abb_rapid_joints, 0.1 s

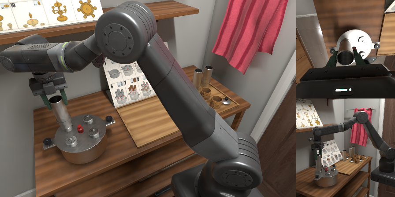R joints -52 49 51 0 81 46, 502 467 243, 0 0 -100, 12 -99 0, 49. Torso joints 494. Base. Camera -124 322 703, 73 -27 -63, -35 -94 -1
MoveAbsJ [-52.3,48.7,50.5,0.0,80.8,45.7], vmax, fine, tool0;
g_MoveTo 48.9;
Set_torso [494.1];
Set_base [0.0,0.0,0.0];

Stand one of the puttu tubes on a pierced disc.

MoveAbsJ [-52.4,48.9,51.0,0.0,80.2,45.8], vmax, fine, tool0;
g_MoveTo 35.8;
Set_base [0.1,-0.1,0.0];
